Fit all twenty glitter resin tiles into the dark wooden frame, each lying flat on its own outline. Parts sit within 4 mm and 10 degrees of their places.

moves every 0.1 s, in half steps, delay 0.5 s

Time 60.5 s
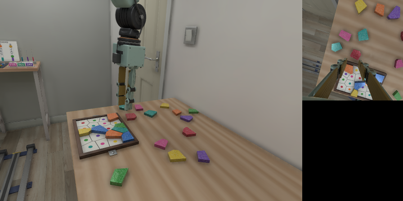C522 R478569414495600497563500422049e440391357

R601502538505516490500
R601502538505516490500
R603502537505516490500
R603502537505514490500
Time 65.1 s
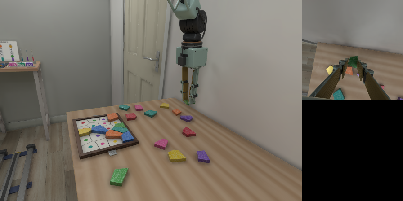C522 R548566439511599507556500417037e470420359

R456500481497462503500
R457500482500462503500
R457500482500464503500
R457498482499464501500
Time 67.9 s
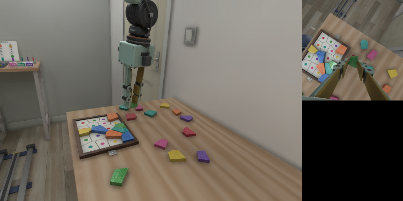C522 R481566413491599507553499585037e445388350

hold
hold
R481500493500486503500
R463500485500470503500
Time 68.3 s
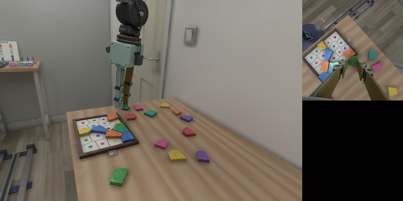C522 R472566410490599504532499595037e441386351

R454498485500462500500
R456500483500462500500
R456500483500464500500
R456500483500464500500
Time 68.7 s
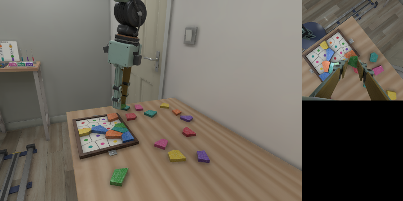C522 R471566409489599503528500596037e441386351

R456504483499462501500
R458512486499462501500
R465518488499464501500
R471522489499464501500
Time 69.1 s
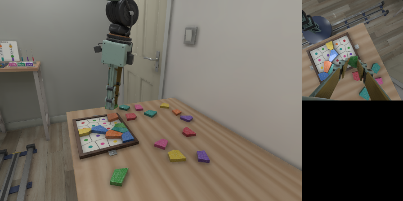C522 R462566406488599501503500600037e437384351

R479524492499468501500
R486524496499476501500
R493516498500488500500
R499510499
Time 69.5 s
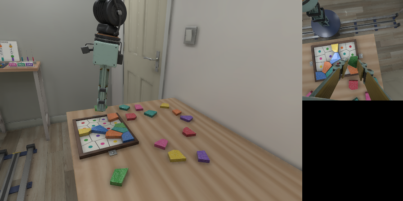C522 R453568403489599497475500597037e431382353

hold
hold
hold
R500506500
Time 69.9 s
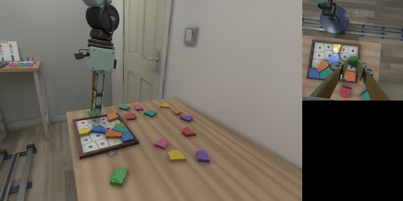C522 R448573401490599494453500588037e429385357

R499514501
R499520501500498500500
R499520501
R500516503
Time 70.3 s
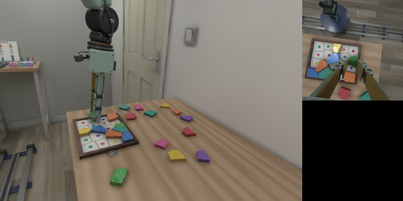C522 R448574401490599494451500587037e430385358

R500510503500500500505
hold
hold
hold
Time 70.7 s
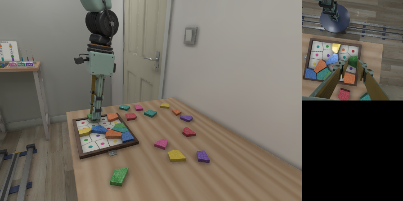C522 R448576401490599494451500587037e430387359

R500498500
R500490500
R500482500
R507474505501502499500
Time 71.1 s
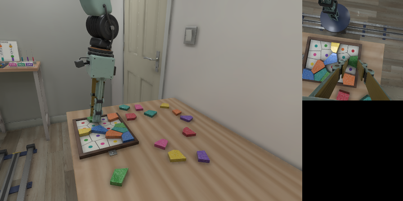C522 R447579401490599494451500587043e431389361

R516470515501502499525
R527472527501502499500
R538478539502502496500
R551486551502504496500
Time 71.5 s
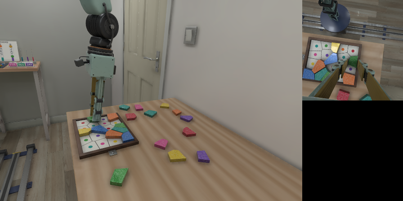C522 R447577401490599494451500587043e431388360

R559490560502504496500
R567498566502504496500
R566498567503502494500
R567500569505502493500
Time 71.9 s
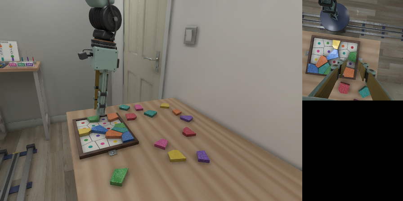C522 R453571407491600495452500588061e430386357

R567502569505504493500
R567506566505504493500
R563510561506502495500
R554514554507502493500
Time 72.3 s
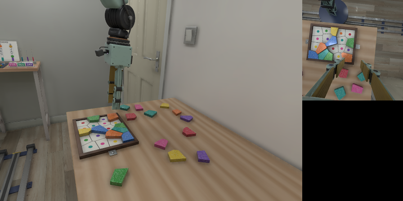C522 R465569418493600496454501589068e434390360

R543518545506504492500
R531520534
R519518521503502494500
R509512510
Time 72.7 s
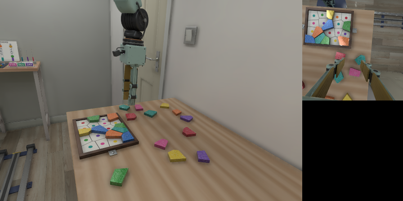C522 R479570433496600497456501590068e440399365

R500508503
hold
hold
hold
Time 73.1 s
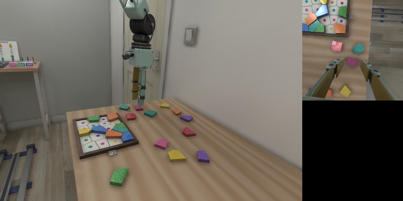C522 R488574441498600498458501591068e444407370

hold
R500510500
R500518500
R501524501
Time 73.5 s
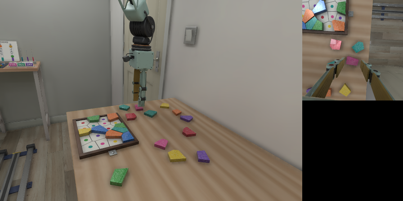C522 R489575442500600499459500591068e444409371

R500520500
R500516500
R500510500
hold
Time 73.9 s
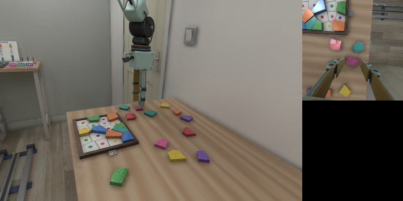C522 R489577442500600499459500591068e444410371

hold
R500500500501500499485
hold
hold
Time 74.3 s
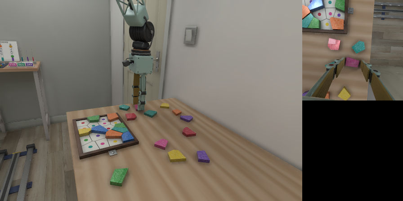C522 R489581442500600499459500591068e445412372

hold
hold
hold
R500498500
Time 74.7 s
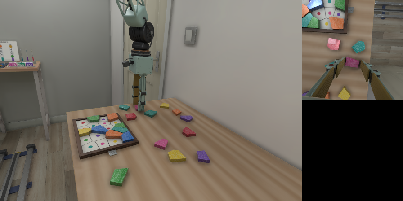C522 R489581442500600500459500591066e445412372

R500490500
R500478500500502500500
R500464500500512500500
R500458500499528501500
R499472499499552501500
R500490500499570501500
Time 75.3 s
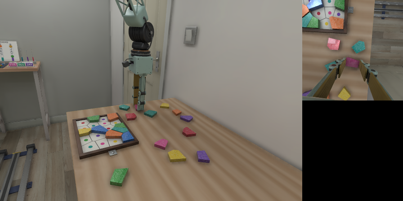C522 R489581442500600500459500591056e445412372

R500502500500578500500
R500502500500580500500
R500500500500582500500
R500500500500580500500
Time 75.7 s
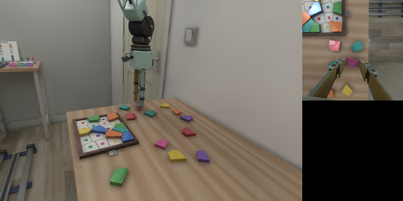C522 R489574442500600500468500595056e444407370

R500500500500580500500
R500500500500580500500
R500498500500578500500
R498494491500560500500
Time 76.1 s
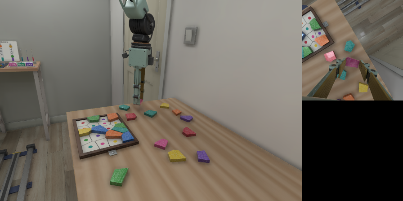C522 R489573442500600500525500597056e444407370

R494488481500538500500
R490484466500532500500
R486482448499536501500
R480480430499538501500
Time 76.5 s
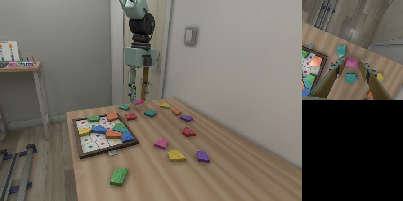C522 R489573442500600500576500565056e444407370

R476482417499538501500
R474490408499538501500
R474496405497538503500
R472500404494538503500
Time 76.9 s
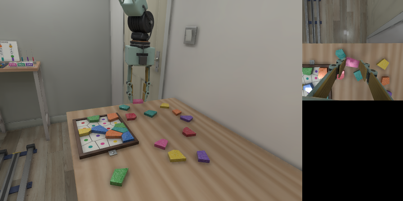C522 R487571438500600500594500533056e443403367

R474500402494538503500
R474500402496538501500
R474500402497538503500
R472500404497538503500
